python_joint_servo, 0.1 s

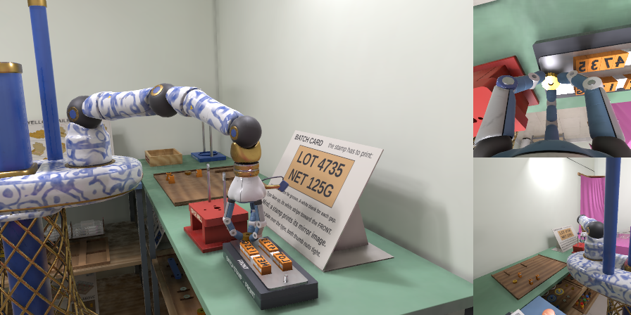R joints 44 79 -44 38 45 73 60, 415 -541 57, 0 0 -100, -65 -76 0, 22, tips 0 -20 145, 14 10 144, -18 9 144. Torso joints 579. Base. Camera 96 -1410 422, 32 93 -18, 94 -33 -3
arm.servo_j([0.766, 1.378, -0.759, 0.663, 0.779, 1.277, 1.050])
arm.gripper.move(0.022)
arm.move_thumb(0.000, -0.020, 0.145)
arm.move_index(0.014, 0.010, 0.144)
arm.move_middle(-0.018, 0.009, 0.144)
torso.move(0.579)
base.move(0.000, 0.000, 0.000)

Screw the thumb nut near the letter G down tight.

arm.servo_j([0.765, 1.376, -0.760, 0.667, 0.779, 1.276, 1.049])
arm.gripper.move(0.008)
arm.move_thumb(0.000, -0.006, 0.138)
arm.move_index(-0.003, 0.002, 0.134)
arm.move_middle(-0.003, -0.002, 0.135)
